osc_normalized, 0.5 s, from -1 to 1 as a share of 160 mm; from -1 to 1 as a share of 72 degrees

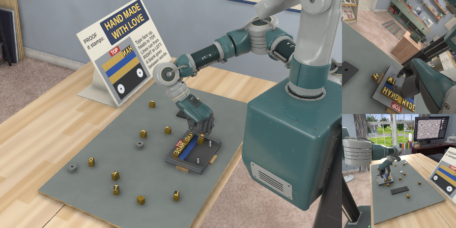R 406 -89 69, -3 -1 -100, -94 -34 4, 13, tips 16 27 124, 15 66 126, 6 45 65, -10 41 59, -22 41 53. Camera -283 707 885, 59 -57 -58, -70 -72 0

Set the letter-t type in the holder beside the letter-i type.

[0.045, 0.587, 0.049, -0.001, -0.004, 0.456, 0.66, 0.000, 0.000, 0.000, 0.000, 0.000, 0.000, 0.000, -0.004, 0.019, -0.001, 0.005, 0.027, 0.000, 0.001, 0.017]
